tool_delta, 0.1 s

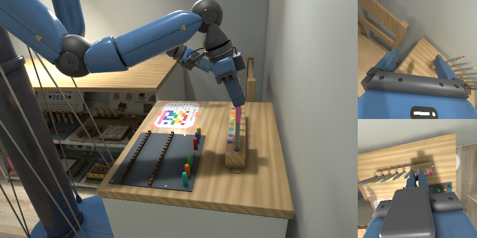R 131 292 616, 33 94 -8, -22 0 -97, 11. L 98 323 986, 84 54 -1, 18 -29 -94, 94. Base. Camera 1273, -4 48 88, 100 9 0

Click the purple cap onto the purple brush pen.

R498500507500500500489 L500500500 B500500500
